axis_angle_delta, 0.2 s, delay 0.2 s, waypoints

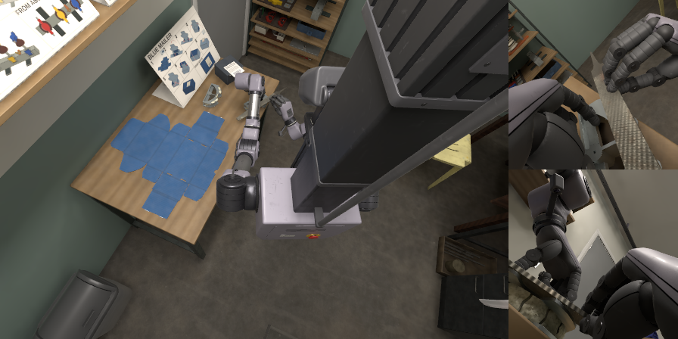R 678 8 856, 77 64 -10, 7 6 100, 0, tips 15 39 124, 21 53 125, 5 54 125, -11 53 121, -29 50 109. L 679 93 855, 0 1 -100, -72 69 0, 46, tips 13 -3 126, 24 -84 127, 5 -44 73, -11 -40 64, -27 -38 58. Base. Camera -239 240 1940, 42 -10 -90, -3 -99 10

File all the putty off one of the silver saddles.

right position: 1.2 -1.8 -0.1; rotation: 0.07 0.98 0.18 0.3; thumb: 0.7 3.7 -2.1; index: -0.2 -2.0 -1.0; middle: 0.0 -1.0 -0.5; ring: 0.1 -0.8 -0.3; little: 0.0 0.0 0.0
left position: -0.2 -0.2 -0.8; rotation: -0.92 -0.32 -0.24 1.4; gripper: 6.0; thumb: 0.2 0.7 -0.1; index: 0.1 -1.2 -0.1; middle: 0.0 0.0 -0.1; ring: 0.0 0.0 0.0; little: 0.0 0.0 0.0
base: 0.0 0.0 0.0
